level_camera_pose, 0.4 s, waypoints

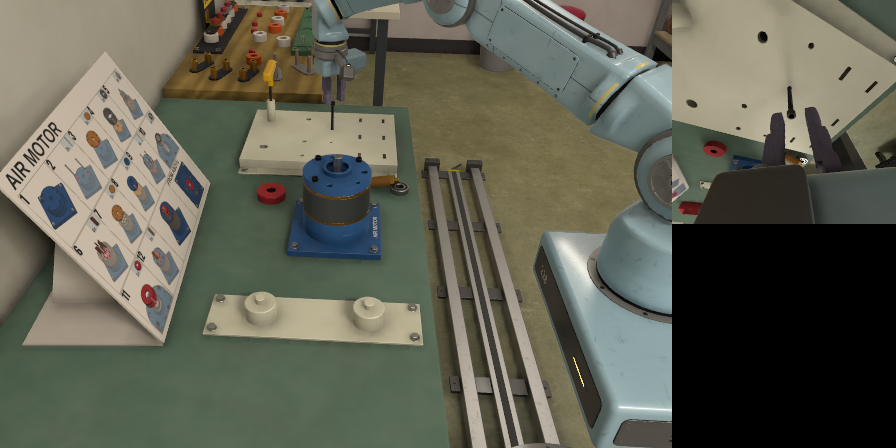R -3 499 1152, 0 100 0, 83 0 55, 22. Base. Camera 574, 1 58 81, 100 -2 0
R499625538500600500583500555022 B500500500

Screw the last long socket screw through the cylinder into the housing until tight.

R500626538500600500583500555022
